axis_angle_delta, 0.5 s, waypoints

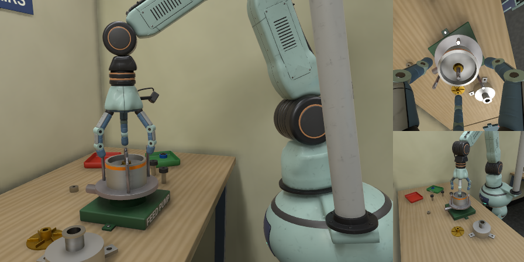R 379 150 167, 0 0 -100, -50 87 0, 109, tips 0 -63 147, 54 31 147, -54 31 147. Base. Camera 26 799 356, 25 -95 -20, -97 -26 0

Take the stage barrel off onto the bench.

position: 0.0 0.1 -4.4; gripper: 10.9; thumb: 0.0 0.0 0.0; index: 0.0 0.0 0.0; middle: 0.0 0.0 0.0
base: 0.0 0.0 0.0
